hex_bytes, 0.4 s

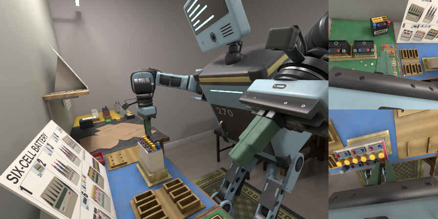R -96 247 669, -1 100 -1, -46 0 89, 11. L 99 124 208, -70 70 -15, -21 0 98, 0. Base. Camera 408, -2 22 98, 100 10 0

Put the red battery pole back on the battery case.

8017FB85D7F07F3A7EFFF800800800800800800FED800800800
